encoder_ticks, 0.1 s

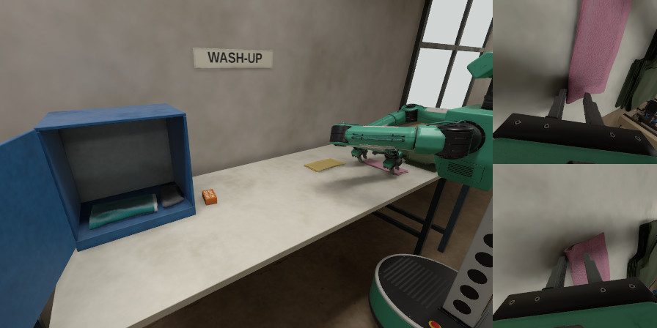R joints 90 7 -112 80 -96 102 74, 597 -78 34, -1 -58 -81, -1 -81 58, 32. L joints 85 24 -110 123 -117 40 107, 387 -79 32, -1 -58 -81, -2 -81 58, 32. Torso joints 588. Base. Camera -249 1349 607, 79 -48 -38, -52 -85 0
3074,2126,773,2954,959,3213,2887,32,3011,2318,800,3447,717,2504,3262,32,588,0,0,2048

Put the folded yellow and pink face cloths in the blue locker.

3075,2110,778,2942,965,3220,2888,32,3018,2338,799,3461,728,2503,3250,32,588,0,0,2048
